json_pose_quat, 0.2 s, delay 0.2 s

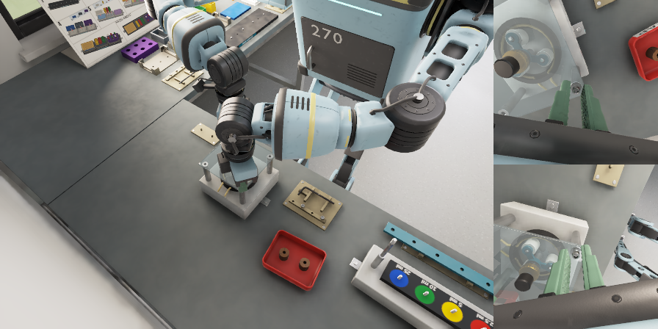R 432 -130 138, 0 0 -100, -89 -46 0, 16. L 553 -11 138, 0 0 -100, 59 80 0, 16. Base. Camera 872 272 781, -46 -38 -80, -60 80 -3
{"right": {"position": [0.432, -0.130, 0.138], "rotation": [0.000, 0.854, -0.521, 0.002], "gripper": 0.016}, "left": {"position": [0.553, -0.011, 0.138], "rotation": [0.002, 0.312, 0.950, 0.000], "gripper": 0.016}, "base": [0.000, 0.000, 0.000]}

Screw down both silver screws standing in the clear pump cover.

{"right": {"rotation": [-0.001, 0.995, -0.103, 0.002]}, "left": {"position": [0.552, -0.011, 0.138], "rotation": [0.001, -0.126, 0.992, 0.000]}}
